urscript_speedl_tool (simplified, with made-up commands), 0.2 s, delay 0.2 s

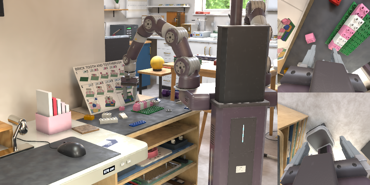R 613 463 2108, 0 100 0, 99 0 -17, 94. L -53 509 2069, 0 100 0, 96 0 -29, 48. Base. Camera 1319, 0 23 97, 100 0 0

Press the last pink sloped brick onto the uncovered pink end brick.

right: speedl(in_tool([-0.001, -0.002, -0.001, 0.00, 0.00, 0.00]), a=5)
right: rq_move(0)
left: speedl(in_tool([0.029, -0.063, 0.052, 0.01, -0.01, -0.66]), a=5)
left: rq_move(125)
set_base([0.000, 0.000, 0.00])
